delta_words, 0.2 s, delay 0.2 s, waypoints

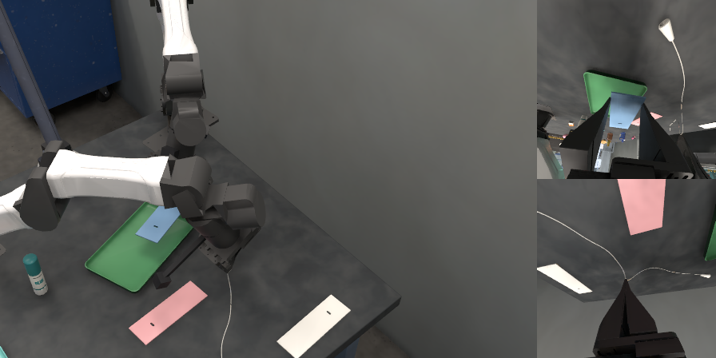R -42 922 712, 35 89 31, -69 2 73, 0. L -146 923 910, -20 89 -40, 90 0 -43, 49. Camera 997, 3 69 72, 100 -4 0

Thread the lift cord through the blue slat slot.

R left 7 up 37 away 5 tipaway 1 cw 3 tipright 2 L right 0 tipaway 0 close 10
